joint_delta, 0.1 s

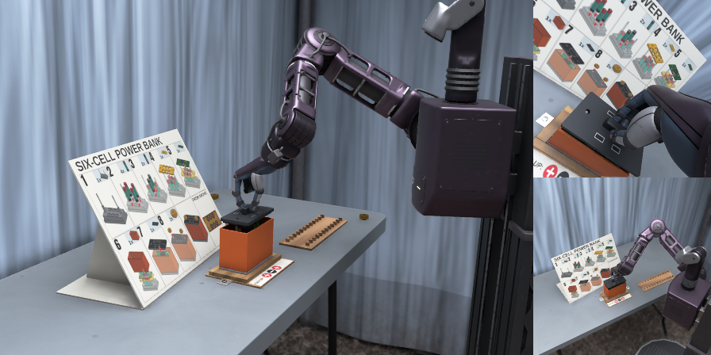R joints 124 10 -125 115 76 -72 130, 473 -6 139, 2 1 -100, 91 -42 1, 7, tips 13 28 104, 20 47 106, 6 48 105, -8 36 47, -18 35 42. Torso joints 575. Base. Camera 386 1247 505, 4 -97 -23, -100 -5 3

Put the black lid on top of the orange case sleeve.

R496498499499497500503493t502517494i498489496m499493496r500499500l500500500 B500500500
